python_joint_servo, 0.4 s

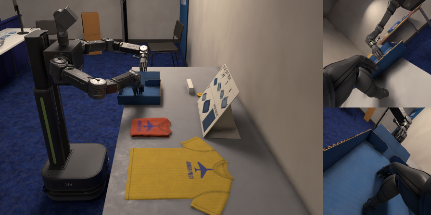R joints 78 40 -88 100 96 -50 -28, 494 -49 14, 2 2 -100, 16 99 3, 78, tips 12 -7 104, 18 84 106, 3 83 105, -11 85 103, -23 84 88. L joints 74 60 -81 75 147 -74 -90, 515 253 66, 0 -44 -90, 1 90 -44, 54, tips 13 -5 105, 18 -74 105, 4 -70 104, -10 -74 102, -23 -76 91. Torso joints 605. Base. Camera 626 -1747 808, 2 89 -46, 100 -2 1
right.servo_j([1.357, 0.706, -1.531, 1.741, 1.679, -0.879, -0.486])
right.gripper.move(0.078)
right.move_thumb(0.012, -0.007, 0.104)
right.move_index(0.018, 0.084, 0.106)
right.move_middle(0.003, 0.083, 0.105)
right.move_ring(-0.011, 0.085, 0.103)
right.move_little(-0.023, 0.084, 0.088)
left.servo_j([1.294, 1.046, -1.418, 1.307, 2.574, -1.292, -1.568])
left.gripper.move(0.054)
left.move_thumb(0.013, -0.005, 0.105)
left.move_index(0.018, -0.074, 0.105)
left.move_middle(0.004, -0.070, 0.104)
left.move_ring(-0.010, -0.074, 0.102)
left.move_little(-0.023, -0.076, 0.091)
torso.move(0.605)
base.move(0.000, 0.000, 0.000)

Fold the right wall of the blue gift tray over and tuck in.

right.servo_j([1.352, 0.686, -1.549, 1.718, 1.667, -0.892, -0.480])
right.move_thumb(0.013, -0.004, 0.105)
right.move_middle(0.002, 0.090, 0.106)
right.move_little(-0.023, 0.085, 0.088)
left.servo_j([1.319, 1.028, -1.417, 1.375, 2.541, -1.241, -1.486])
left.gripper.move(0.057)
left.move_thumb(0.012, -0.005, 0.105)
left.move_index(0.018, -0.074, 0.106)
left.move_middle(0.003, -0.075, 0.105)
torso.move(0.603)
base.move(0.000, 0.000, -0.002)
